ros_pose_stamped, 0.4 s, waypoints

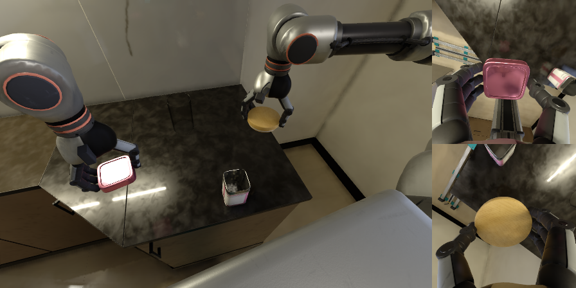R 457 -307 242, 0 0 -100, 76 66 0, 92, tips 0 -56 145, 23 48 147, 0 53 147, -23 49 147. L 409 122 242, 0 0 -100, 12 -99 0, 76, tips 0 49 145, 23 -43 147, 0 -44 147, -23 -43 147. Base. Head -20 50. Camera 123 -28 600, 60 -22 -77, -35 -94 0
right_pose: {position: {x: 0.4566, y: -0.3073, z: 0.2420}, orientation: {x: -0.415, y: -0.910, z: -0.001, w: 0.001}}
right_gripper: {position: 0.0922}
right_thumb: {thumb_x: 0.0000, thumb_y: -0.0564, thumb_z: 0.1446}
right_index: {index_x: 0.0230, index_y: 0.0481, index_z: 0.1466}
right_middle: {middle_x: 0.0000, middle_y: 0.0535, middle_z: 0.1467}
right_ring: {ring_x: -0.0230, ring_y: 0.0486, ring_z: 0.1466}
left_pose: {position: {x: 0.4094, y: 0.1219, z: 0.2424}, orientation: {x: -0.998, y: -0.058, z: 0.000, w: 0.002}}
left_gripper: {position: 0.0756}
left_thumb: {thumb_x: 0.0000, thumb_y: 0.0491, thumb_z: 0.1446}
left_index: {index_x: 0.0230, index_y: -0.0427, index_z: 0.1465}
left_middle: {middle_x: 0.0000, middle_y: -0.0441, middle_z: 0.1465}
left_ring: {ring_x: -0.0230, ring_y: -0.0431, ring_z: 0.1466}
base: {forward: 0.0000, left: 0.0000, turn_left: 0.000}
head: {pan: -0.355, tilt: 0.872}

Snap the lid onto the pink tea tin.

right_pose: {position: {x: 0.4561, y: -0.3068, z: 0.2426}, orientation: {x: -0.415, y: -0.910, z: -0.002, w: 0.000}}
right_gripper: {position: 0.0772}
right_thumb: {thumb_x: 0.0000, thumb_y: -0.0288, thumb_z: 0.1430}
right_index: {index_x: 0.0230, index_y: 0.0315, index_z: 0.1457}
right_middle: {middle_x: 0.0000, middle_y: 0.0388, middle_z: 0.1469}
right_ring: {ring_x: -0.0230, ring_y: 0.0320, ring_z: 0.1457}
left_pose: {position: {x: 0.4088, y: 0.1227, z: 0.2422}, orientation: {x: -0.998, y: -0.058, z: 0.000, w: 0.002}}
left_gripper: {position: 0.0610}
left_thumb: {thumb_x: 0.0000, thumb_y: 0.0224, thumb_z: 0.1417}
left_index: {index_x: 0.0230, index_y: -0.0282, index_z: 0.1454}
left_middle: {middle_x: 0.0000, middle_y: -0.0286, middle_z: 0.1454}
left_ring: {ring_x: -0.0230, ring_y: -0.0276, ring_z: 0.1454}
base: {forward: 0.0001, left: -0.0056, turn_left: 0.029}
